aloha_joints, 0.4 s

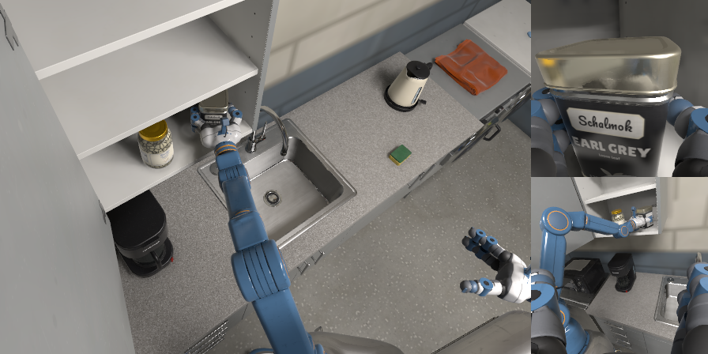R joints -31 -36 -21 127 48 58 24, 263 -108 1718, 32 94 -12, 90 -35 -28, 115, tips 0 -72 116, 15 70 117, -15 70 117. L joints 19 20 -6 96 -4 -34 77, 631 503 1586, 91 41 0, 41 -91 0, 70, tips 0 47 116, 15 -46 117, -16 -46 117. Torso joints 530. Camera -74 383 2486, 51 -4 -86, 13 -98 12
[0.340, 0.357, -0.110, 1.670, -0.068, -0.599, 1.352, 0.61, 0.000, 0.047, 0.116, 0.015, -0.046, 0.117, -0.016, -0.046, 0.117, -0.535, -0.632, -0.372, 2.211, 0.844, 1.011, 0.416, 1.00, 0.000, -0.072, 0.116, 0.015, 0.070, 0.117, -0.015, 0.070, 0.117, 0.530]

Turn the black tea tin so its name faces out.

[0.104, 0.427, -0.247, 1.634, 0.569, -0.770, 0.897, 0.48, 0.000, 0.031, 0.113, 0.015, -0.035, 0.115, -0.015, -0.032, 0.115, -0.535, -0.634, -0.372, 2.211, 0.843, 1.011, 0.416, 1.00, 0.000, -0.072, 0.116, 0.015, 0.070, 0.117, -0.015, 0.070, 0.117, 0.530]
